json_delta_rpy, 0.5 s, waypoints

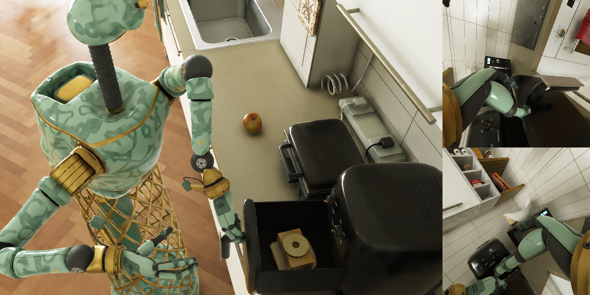R 401 -205 336, 40 91 -8, 91 -39 18, 81, tips 13 -10 103, 18 89 104, 3 90 105. L 441 -34 188, 40 27 -87, -65 76 -6, 28, tips 13 -11 105, 13 -67 106, 5 -36 62. Camera 701 -504 1121, -36 55 -76, 84 54 -1

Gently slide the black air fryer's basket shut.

{"left": {"position": {"x": -3.9, "y": 2.2, "z": -36.0}, "rotation": {"roll": 3.9, "pitch": -0.6, "yaw": -8.5}, "grip": 0.34, "thumb": {"thumb_x": 0.1, "thumb_y": 0.1, "thumb_z": 0.0}, "index": {"index_x": 0.0, "index_y": -0.3, "index_z": 0.0}, "middle": {"middle_x": 0.0, "middle_y": 0.0, "middle_z": 0.6}}}
